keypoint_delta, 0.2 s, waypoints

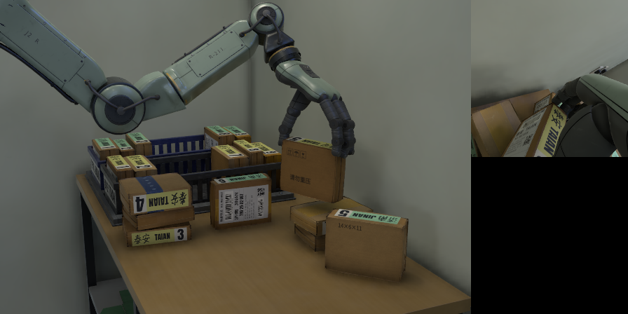R 151 321 1215, -9 99 -14, 79 -2 -61, 115, tips 20 -14 146, 27 132 145, 5 130 149, -16 126 146. Base. Camera 521, 0 27 96, 100 1 0

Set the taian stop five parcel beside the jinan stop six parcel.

R468500506495499469515501522t498509501i499494502m500488502r500500500 B500500500
